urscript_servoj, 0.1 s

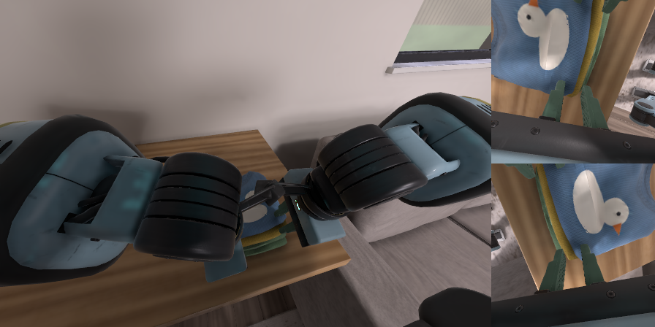R joints 140 50 -90 142 84 -83 4, 408 -151 860, 35 14 -93, 94 -4 34, 24. L joints 138 12 -88 123 81 -87 22, 404 -36 860, 34 -14 -93, -94 -2 -34, 24. Torso joints 253. Base. Head -16 38. Camera 243 -23 1165, 76 -21 -62, -27 -96 0
servoj([2.4514, 0.8718, -1.5637, 2.4840, 1.4617, -1.4432, 0.0769]) # right
rq_move(200) # right
servoj([2.4098, 0.2049, -1.5273, 2.1381, 1.4087, -1.5268, 0.3757]) # left
rq_move(198) # left
set_torso([0.253])
set_base([0.000, 0.000, 0.0000])
set_head([-0.2748, 0.6685])

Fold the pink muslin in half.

servoj([2.4602, 0.8694, -1.5474, 2.4697, 1.5253, -1.4510, 0.0586]) # right
servoj([2.4061, 0.2071, -1.5062, 2.1272, 1.4540, -1.5308, 0.3593]) # left
